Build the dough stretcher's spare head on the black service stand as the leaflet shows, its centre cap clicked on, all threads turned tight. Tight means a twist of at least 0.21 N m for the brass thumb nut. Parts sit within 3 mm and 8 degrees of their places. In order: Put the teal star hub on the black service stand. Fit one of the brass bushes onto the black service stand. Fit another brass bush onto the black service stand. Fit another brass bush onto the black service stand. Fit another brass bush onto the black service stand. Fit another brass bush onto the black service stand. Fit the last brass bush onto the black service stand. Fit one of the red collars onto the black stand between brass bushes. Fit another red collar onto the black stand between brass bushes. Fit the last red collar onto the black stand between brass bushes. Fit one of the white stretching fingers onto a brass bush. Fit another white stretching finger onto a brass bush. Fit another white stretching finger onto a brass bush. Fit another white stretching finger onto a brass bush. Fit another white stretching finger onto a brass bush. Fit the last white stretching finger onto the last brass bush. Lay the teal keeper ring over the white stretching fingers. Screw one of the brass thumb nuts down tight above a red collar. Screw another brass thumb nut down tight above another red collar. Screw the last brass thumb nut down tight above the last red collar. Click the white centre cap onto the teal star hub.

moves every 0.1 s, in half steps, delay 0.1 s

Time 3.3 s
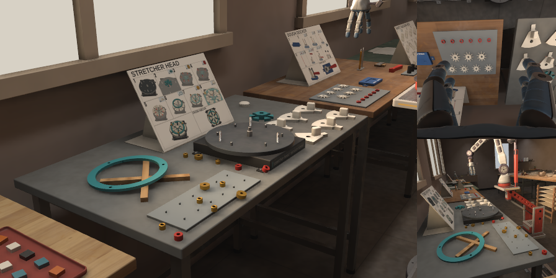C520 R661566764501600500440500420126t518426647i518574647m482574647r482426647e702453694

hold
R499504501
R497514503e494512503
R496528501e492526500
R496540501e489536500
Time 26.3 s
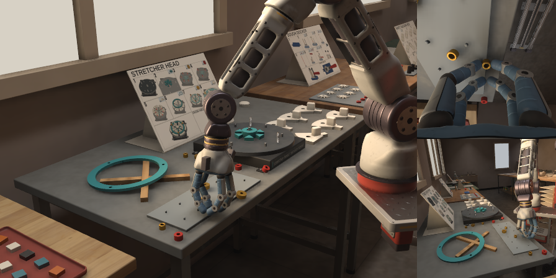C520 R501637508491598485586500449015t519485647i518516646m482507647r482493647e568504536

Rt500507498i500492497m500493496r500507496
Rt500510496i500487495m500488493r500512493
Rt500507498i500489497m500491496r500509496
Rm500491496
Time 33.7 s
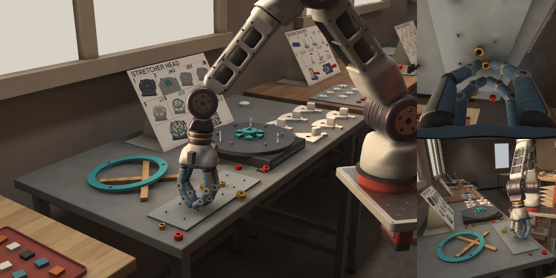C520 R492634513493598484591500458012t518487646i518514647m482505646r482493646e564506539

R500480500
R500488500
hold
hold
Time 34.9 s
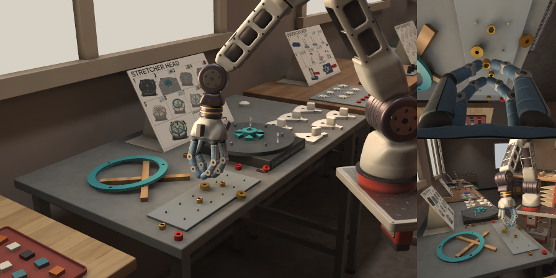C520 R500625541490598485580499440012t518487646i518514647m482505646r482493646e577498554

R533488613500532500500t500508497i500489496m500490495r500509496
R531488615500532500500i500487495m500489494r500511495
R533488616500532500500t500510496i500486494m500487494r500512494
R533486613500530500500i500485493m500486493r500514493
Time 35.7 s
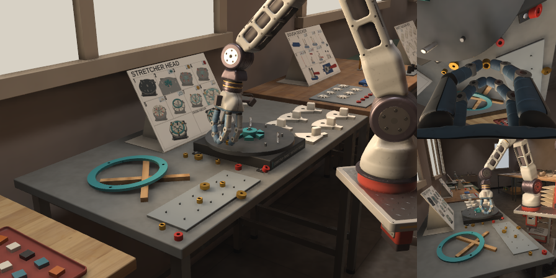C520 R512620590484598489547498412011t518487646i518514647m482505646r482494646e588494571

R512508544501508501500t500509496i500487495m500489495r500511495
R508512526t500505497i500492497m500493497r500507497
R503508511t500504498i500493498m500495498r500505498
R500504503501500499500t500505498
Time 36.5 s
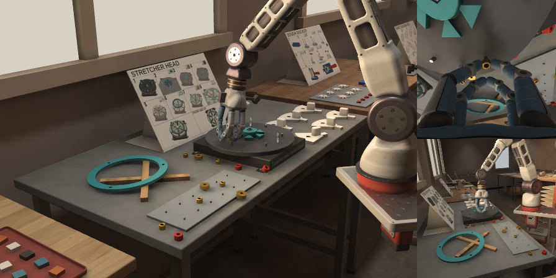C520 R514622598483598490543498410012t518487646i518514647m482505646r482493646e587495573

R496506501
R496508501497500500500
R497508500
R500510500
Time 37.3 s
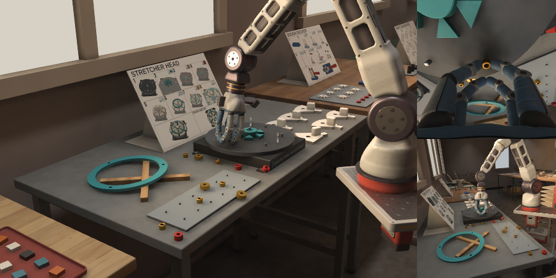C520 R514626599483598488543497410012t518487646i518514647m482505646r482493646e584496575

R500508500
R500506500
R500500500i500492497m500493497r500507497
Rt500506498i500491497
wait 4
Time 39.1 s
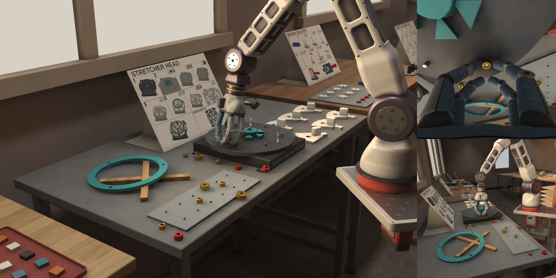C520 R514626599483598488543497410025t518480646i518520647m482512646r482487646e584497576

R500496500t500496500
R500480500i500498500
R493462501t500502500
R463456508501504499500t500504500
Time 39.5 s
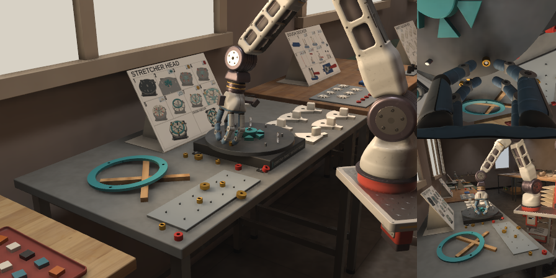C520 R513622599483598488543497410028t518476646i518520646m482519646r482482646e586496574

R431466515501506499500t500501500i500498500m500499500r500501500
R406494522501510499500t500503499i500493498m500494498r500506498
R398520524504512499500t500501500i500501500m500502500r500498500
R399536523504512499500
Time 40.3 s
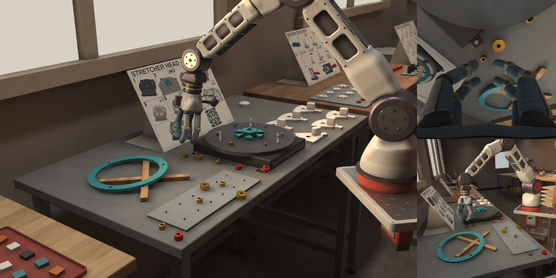C520 R478628606484599495530499405025t518479647i518520646m482520646r482480647e561512580

R483524503
R494512503
hold
hold
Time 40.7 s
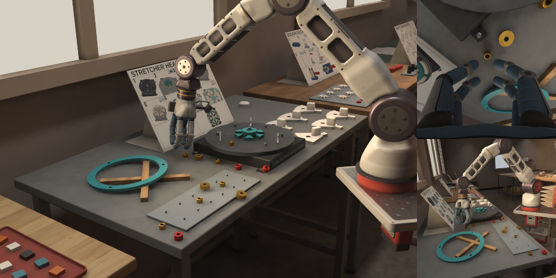C520 R476631607484599495529500404025t518479647i518520646m482520646r482480647e559514581

hold
R503514497
R503526494
R501532496
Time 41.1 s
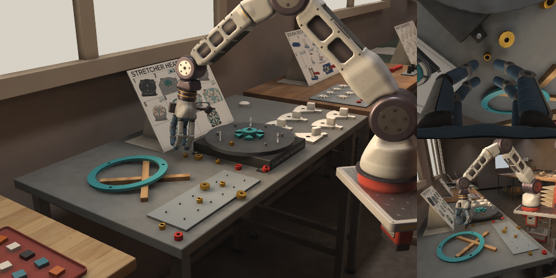C520 R476633606484599495529500404025t518479647i518520646m482520646r482480647e558514581

R501530499
R501526499
R500516500
R500508500
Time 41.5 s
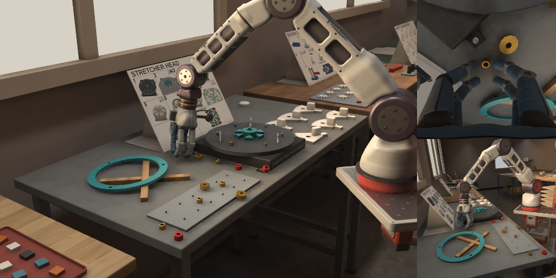C520 R476639606484599495529500404025t518479647i518520646m482520646r482480647e556517582

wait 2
Rt500502500i500499500m500499500r500502500
Rt500505500i500496500m500496500r500505500
Rt500505500r500505500
Rt500505500i500496500m500496500r500505500
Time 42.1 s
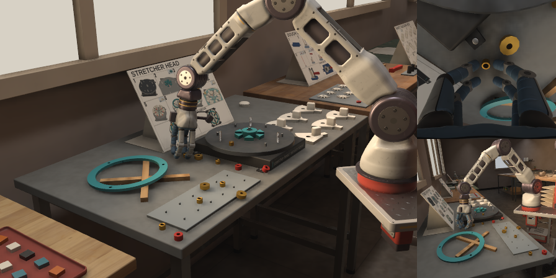C520 R476639606484599495529500404019t518483647i518518646m482518646r482483647e556517582

Rt500505500i500496500m500495500r500505500
Rt500505500i500496500r500505500
Rt500500499i500501500m500495500r500505500
Rm500495500r500505500
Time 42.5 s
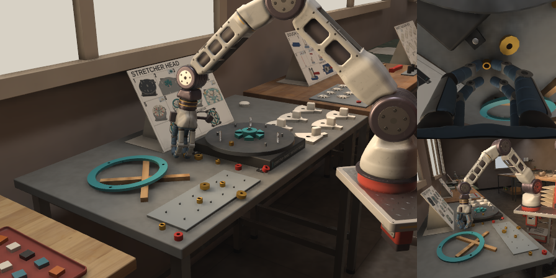C520 R476639606484599495529500404013t518487647i518516647m482513646r482488647e556517582

Rm500495500r500505500
Rm500495500r500506500
Rt500499501m500495500
Rt500501500i500497499m500498499r500503498
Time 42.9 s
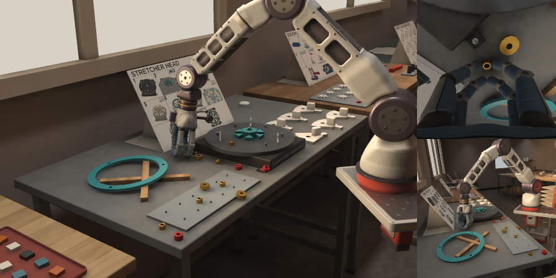C520 R476639606484599495529500404015t518486646i518517647m482508647r482494647e556517582

Rt500506498i500490497m500492496r500509495
Rt500501500i500499500m500497499r500502499
Rt500502500i500498500m500496499r500503499
Rt500506498i500493497m500491496r500509496
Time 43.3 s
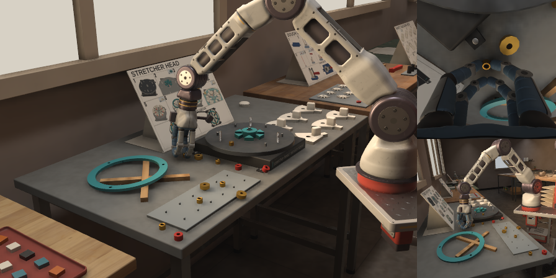C520 R476639606484599495529500404013t518486647i518515646m482507647r482494647e556517582

Rt500510496i500487495m500485493r500515493
Ri500486494m500485493r500516492
Rt500509496i500486494m500485493
R500496500
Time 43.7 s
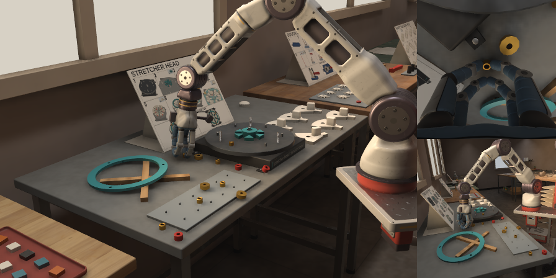C520 R476639606484599495529500404010t518488646i518514646m482506646r482495646e556517582

R500490500i500487495
R500482500m500485493
R500478500
R499476501
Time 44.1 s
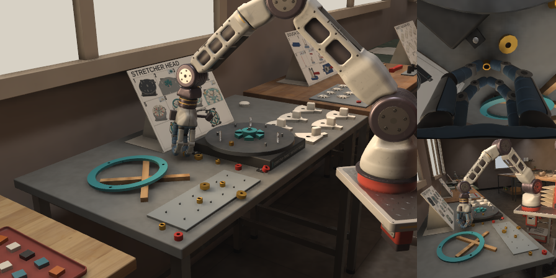C520 R476637606484598495529500404010t518488646i518514646m482506646r482495646e557516582

R500478500
R500486500
R500496500
hold
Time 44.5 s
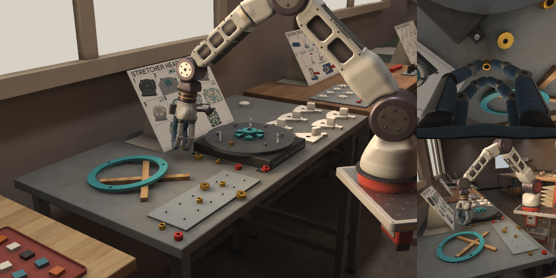C520 R476633606483598495529500404010t518488646i518514646m482506646r482495646e558515581

hold
R506482503
R515464510
R542456526501500501500
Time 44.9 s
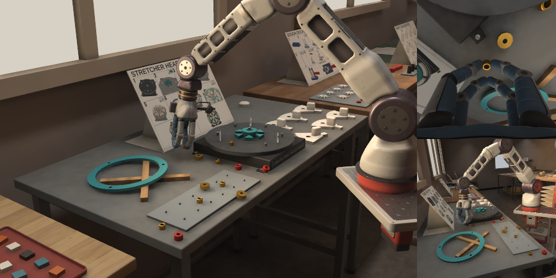C520 R477630607483598495529500404010t518488646i518514646m482506646r482495646e559514581

R569462542
R582466552501500501500
R580476550
R572482545
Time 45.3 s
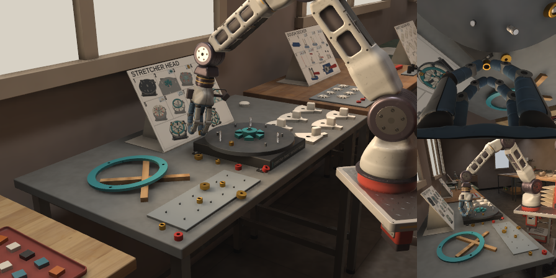C520 R494622618482598496529501404010t518488646i518514646m482506646r482495646e573504583

R558490536501500499500
R539500523
R524508513
R510508507
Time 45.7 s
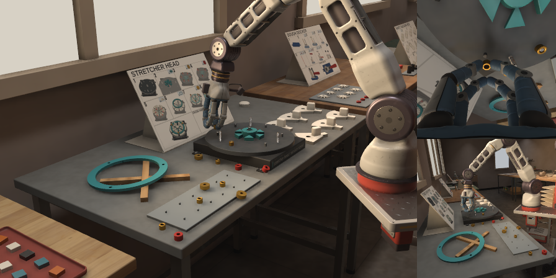C520 R503621623482598496529501404010t518488646i518514646m482506646r482495646e578502584

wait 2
R500500500
hold
R500504500
R499510501499500501500
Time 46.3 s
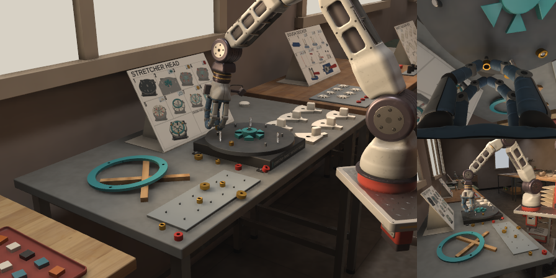C520 R503622624483598496529502404010t518488646i518514646m482506646r482495646e578502585

R500512503
R501510501
R500510500
R500510500
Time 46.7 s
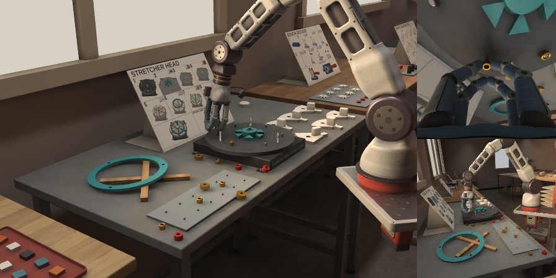C520 R503624624482598496529501404010t518488646i518514646m482506646r482495646e577503586

R500510500
R500510500
R500510500
R500510500
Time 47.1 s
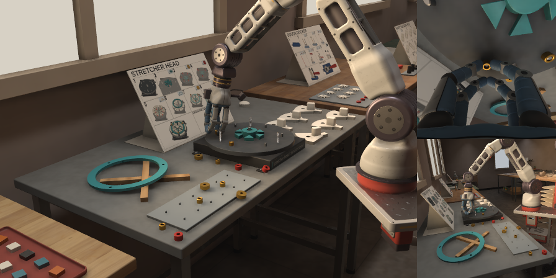C520 R503626624482598496529501404010t518488646i518514646m482506646r482495646e576504587

hold
R500500500
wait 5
Rt500508497i500488496m500486494r500514494
Rt500504498i500494498m500494497r500506497
Rt500499500i500500501m500500499r500500499
Ri500501500m500501500r500499500
hold
Rt500499500i500501500m500501500r500499500
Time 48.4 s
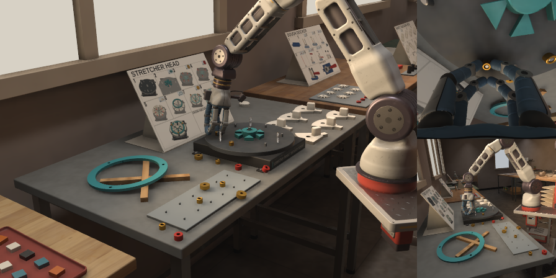C520 R503627624482598496529501404014t518486646i518515646m482508647r482493647e576504587

Rt500498500i500502500m500502500r500498500
Rt500494500i500507500m500506500r500494500
Rt500494500i500509500m500510500r500490500
Rt500497500i500509501r500490500
Ri500508501
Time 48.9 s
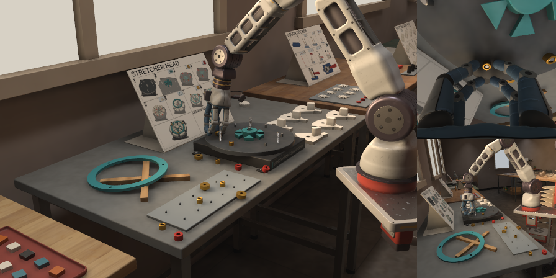C520 R503627624482598496529501404026t518480646i518522646m482517646r482485647e576504587

R501488499r500496500
R500470497i500505501
R499448484500508500500i500499500
R500434463500518500500t500499500i500500501m500502500r500498500
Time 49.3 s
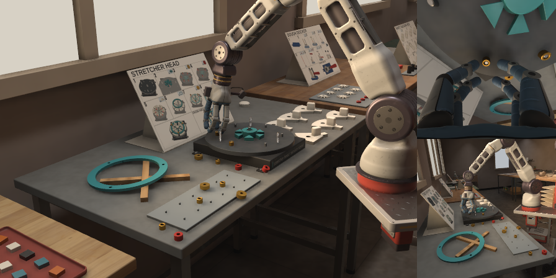C520 R503621623482598496527501404031t518480646i518527647m482519647r482481647e579502584

R502446434500528500500i500496500
R501476404499540499500i500495500r500499500
R501504387499548499500i500498499m500499499r500501499
R502518385499554499500i500498500m500501500r500499500
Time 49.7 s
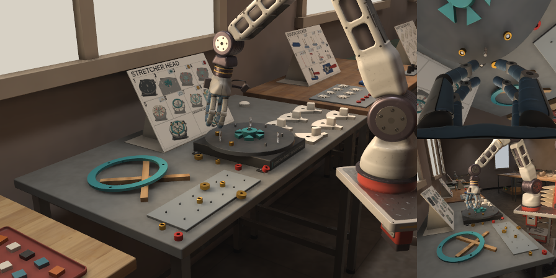C520 R504613607482598501504501400028t518479646i518523647m482520647r482480647e584496575

R501524387497558500500i500497500m500501500r500499500
R501524384497558500500r500499500
R501524384497558500500i500498500
R501524387497558500500
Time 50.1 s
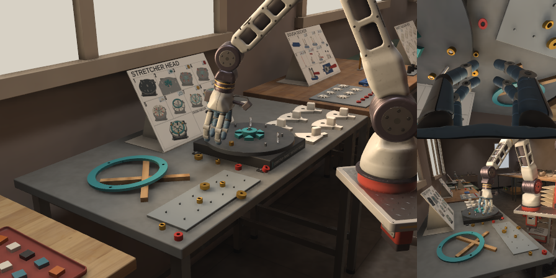C520 R505619579484598509457501410025t518479646i518520647m482521646r482479646e585494561

R501524393497552500500
R501524401497544500500
R501524418497534500500
R501524435499526499500
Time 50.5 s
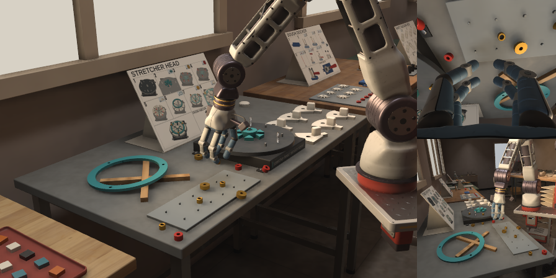C520 R505624557487598513430501429025t518479646i518520647m482521646r482479646e581495552

R500524455499516499500
R500522475499508501500
R500516492
R500506497
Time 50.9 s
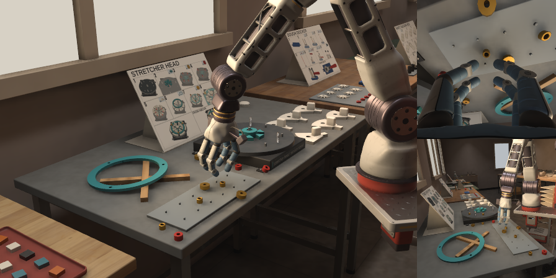C520 R506629551488598514424500435025t518479646i518520647m482521646r482479646e578497549

hold
hold
R501512499499500499500
R503524497
R501530499
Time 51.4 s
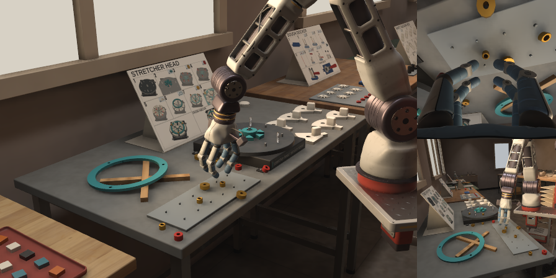C520 R506630550489598513424500435025t518479646i518520647m482521646r482479646e577498549

R503528500
R500522500
R500516500
hold
